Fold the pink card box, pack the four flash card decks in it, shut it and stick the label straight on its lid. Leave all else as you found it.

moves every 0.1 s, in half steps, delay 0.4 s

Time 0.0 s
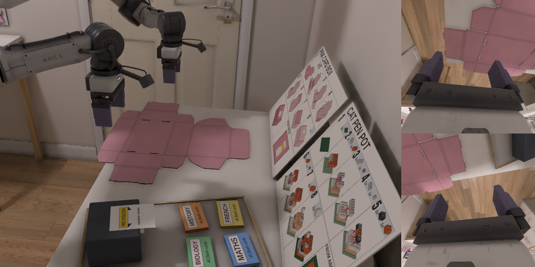C529 R453611466500600500489500401094e380569429 L482629572500600500489500401094e442589643

hold
R500504500 L500504500
R500516500e500516500 L500516500e500516500
R500532500e500534500 L500532500e500534500
R499546502e500544500 L497546500e500544500
R500552500e499546502 L500552500e497546500
R500550500e499544502 L500552500e498544499
R500544500e500542500 L500544500e498542499
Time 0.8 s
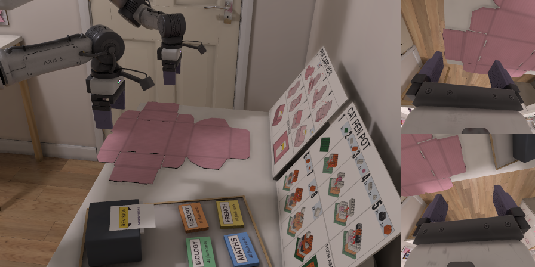C529 R453614466500600500489500401094e380570429 L483631572500600500489500401094e442590643

R500538500e500540500 L500538500e500540500
R500538500e500540500 L500538500e500540500
R500538500e500540500 L500538500e500540500
R500540500e500540500 L500538500e500540500
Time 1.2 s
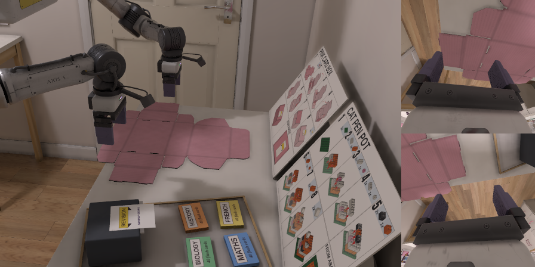C529 R453626466500600500489500401094e380582429 L482643572500600500489500401094e441602643

R500536500e500538500 L500536500e502538501
R500526500e501534498 L500526500e504536501
R500510500 L500512500
hold
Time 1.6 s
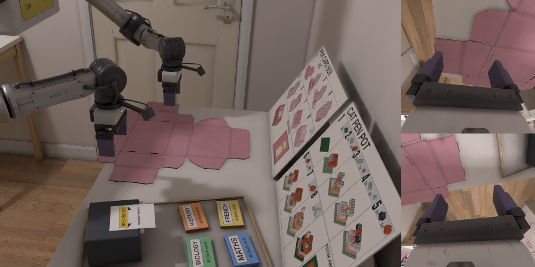C529 R453634466500600500489500401094e380591429 L482652572500600500489500401094e441611643

R501500498
L500502500
hold
R497504503500500500477 L494500501500500500477
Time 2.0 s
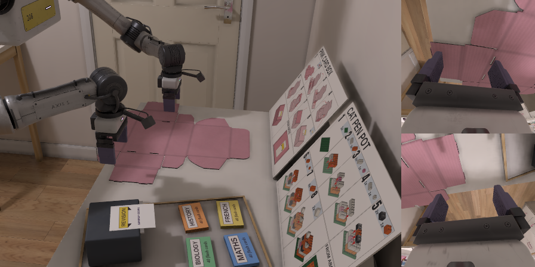C529 R453637466500600500489500401094e381595429 L482655572500600500489500401094e442616643

R485518521 L465502508
R470536540500500500460 L433506516500500500460
R461548551500498500460 L416508522500500500460
R461546551500498500460 L414506520500498500460
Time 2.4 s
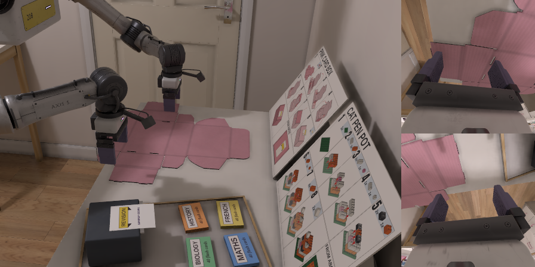C529 R453638466500600500489500401094e380595429 L482655572500600500489500401094e442615643

R467544548500500500460 L418504519500498500460
R467544548500500500460 L418506519502500501460
R464544551502500501460 L416506517502500501460
R465542546502498501460 L422506517500500500460e469514529
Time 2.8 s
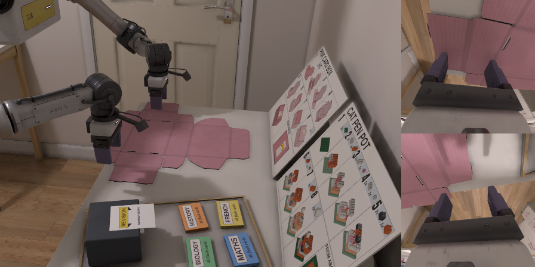C529 R447645475500600500490500400070e378598430 L468656575500600500489500401072e436619648

R480526528500498500462 L453504511499500502460
R495508509 L486500504
hold
hold
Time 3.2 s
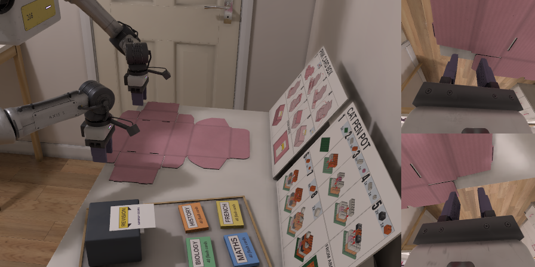C529 R438656487500600500491500400029e375606435 L448657579501600500490500401031e426624657

hold
hold
R503522500 L504522498
R507542501 L507542495
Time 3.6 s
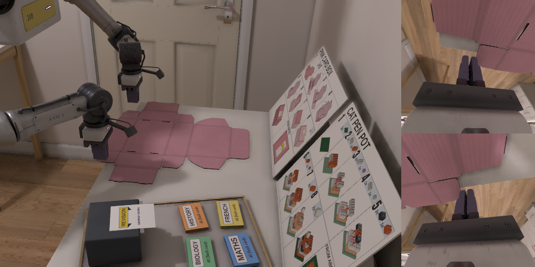C529 R438657488500600500491500400000e375607435 L446657580500600500490500400000e426624658

R506542502 L503542497
R503526503 L500528497
R502512507 L500514490
R501504514 L500504484
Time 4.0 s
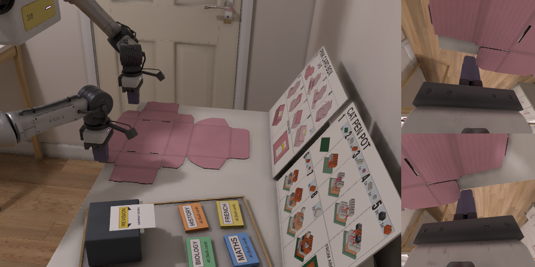C529 R438660487500600500491500400000e375608436 L447660580500600500490500400000e425625658

R500498516 L500496484500500500500
R501488511503500500500 L499486492
R501472506506500499500 L499472492496500499500
R501464511508500499500 L499464486492500501500
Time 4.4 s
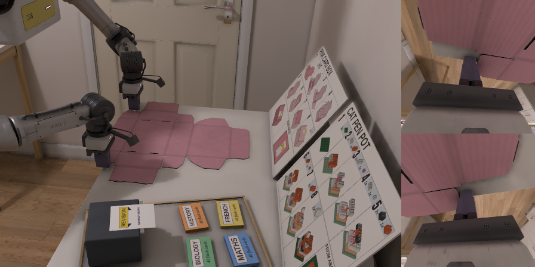C529 R439664489500600499491499400000e375611438 L447664578500600500490500400000e424626656

R503464518511500499500 L499464482487500503500
R503466525514500499500 L498466477486500501500
R502470530517500498500 L497470472484500500500
R501478527517500498500 L496478473483500502500
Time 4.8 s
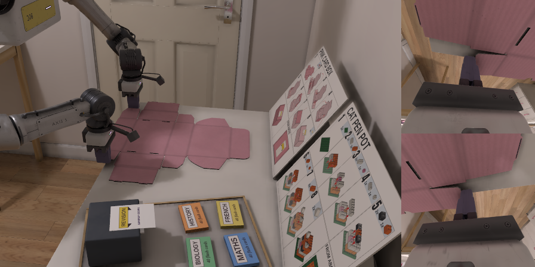C529 R439661490500600502491502400000e376610438 L447661577500600499491499400000e425626655

R500492503514500499500 L498492499486500501500
R496508476511500499500 L500508526489500501500
R495528462511500499500 L503528538489500501500
R495542465508500499500 L502540535492500501500
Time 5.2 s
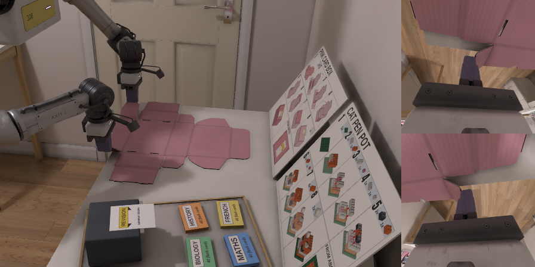C529 R439653495501599512491512401000e376609437 L446653572499599488491488401000e425626654

R496532479506500499500 L502530523494500501500
hold
R503500497
L501500498
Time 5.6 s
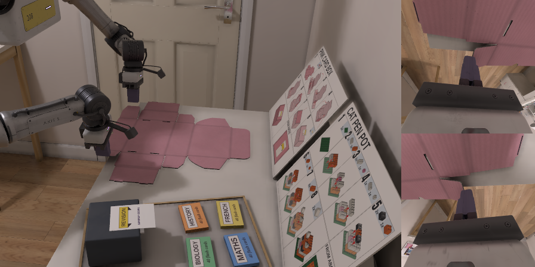C529 R439657489502598519491519402000e372606434 L447657578498598481491481402000e422626661

R500502500 L500504500
R501518506 L501520496
R505532509 L502532488
R504524511503500500500 L500522487497500500500
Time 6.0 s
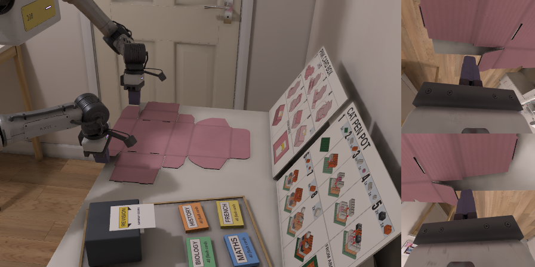C529 R439660487502598521491521403000e370605433 L447660579498598479491479403000e419626665

R501504514508500499500 L500504487490500500500
R502492517521500499500 L500490484479500501500e491498514
R502482520532500498500 L498482483469500503500
R502474520537500496500 L498474480463500504500
